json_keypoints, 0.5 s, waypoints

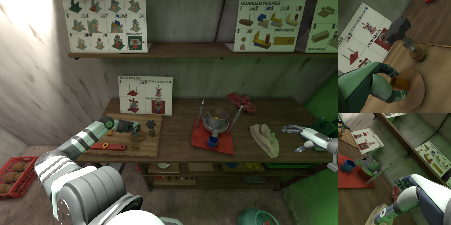R 695 -191 243, 22 35 -91, 49 77 41, 81, tips 13 -10 103, 18 89 104, 3 90 105, -11 90 102. L 385 522 56, 0 1 -100, -91 -42 0, 39, tips 12 -14 104, 20 -65 105, 5 -65 105, -8 -34 56. Base. Head 37 44. Camera 120 51 710, 57 44 -69, 61 -80 0
{"right": {"points": [669.1, -232.8, 352.2, 670.3, -229.5, 222.1, 720.1, -152.4, 263.5], "thumb": [12.5, -10.4, 103.3], "index": [17.8, 89.0, 104.3], "middle": [3.3, 89.6, 105.3], "ring": [-10.6, 89.9, 102.2]}, "left": {"points": [385.2, 521.0, 175.9, 358.6, 509.3, 55.7, 412.3, 534.1, 56.0], "thumb": [12.4, -13.6, 104.2], "index": [20.1, -65.3, 105.2], "middle": [5.2, -65.3, 105.3], "ring": [-8.4, -33.9, 55.5]}, "base": [0.0, 0.0, 0.000], "head": [0.651, 0.760]}

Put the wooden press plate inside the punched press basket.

{"right": {"points": [669.3, -233.0, 352.0, 670.5, -229.5, 221.9, 720.2, -152.5, 263.3], "thumb": [12.5, -10.3, 103.3]}, "left": {"points": [385.2, 521.0, 174.9, 363.2, 511.4, 54.8, 408.0, 532.1, 55.1], "thumb": [12.4, -18.9, 104.2], "index": [20.1, -60.3, 105.2], "middle": [5.2, -60.1, 105.3], "ring": [-8.4, -34.0, 55.0]}, "base": [-0.1, -0.1, 0.000]}
